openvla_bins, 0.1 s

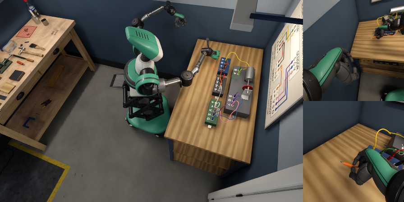R 567 -423 1671, 8 2 100, 100 0 -8, 0, tips 17 36 106, 19 56 108, 6 44 64, -10 42 58, -22 41 53. L 266 -672 1647, 14 75 64, -98 20 -2, 9, tips 18 -30 106, 18 -64 107, 7 -43 74, -10 -40 66, -21 -39 59. Base. Camera 1347, -11 -49 -86

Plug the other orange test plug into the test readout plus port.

127 129 123 125 127 127 0 128 128 128 128 128 128 128 128 128 128 128 128 128 128 128 128 128 128 128 128 128 24 128 128 128 128 128 128 128 128 128 128 128 128 128 128 128 128 128 128
